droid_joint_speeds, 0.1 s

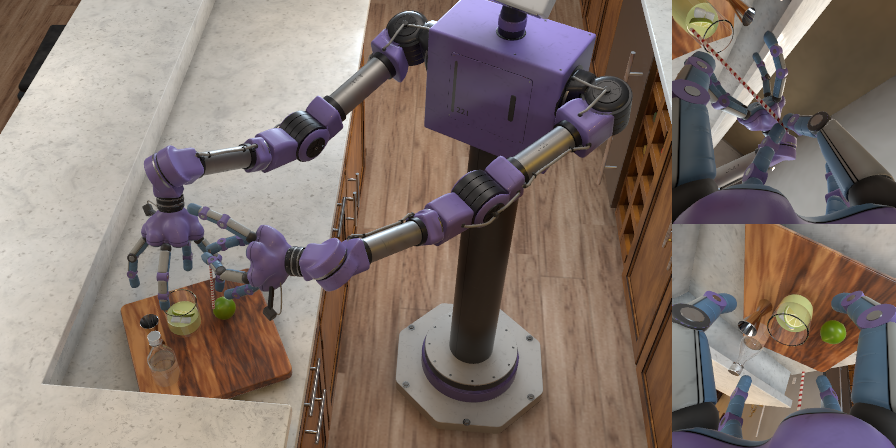R joints 65 15 49 62 -118 -87, 843 -376 174, 36 20 -91, -50 87 0, 172, tips 0 -95 179, 96 0 179, 0 96 179, -96 0 179. L joints 71 -21 32 -138 71 2, 827 -254 332, 28 -94 -19, 96 28 3, 1, tips 0 11 179, 122 0 174, 0 -10 179, -122 0 174. Camera 1589 645 1605, -55 -42 -72, -57 82 -4

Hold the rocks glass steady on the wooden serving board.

[-0.04, -0.02, 0.01, -0.04, 0.05, -0.02, 0.19, 0.000, 0.000, 0.000, -0.027, 0.000, 0.000, 0.000, -0.022, 0.000, 0.027, 0.000, 0.000, 0.00, 0.00, 0.00, 0.00, 0.00, 0.00, 1.00, 0.000, 0.000, 0.000, 0.000, 0.000, 0.000, 0.000, 0.000, 0.000, 0.000, 0.000, 0.000]
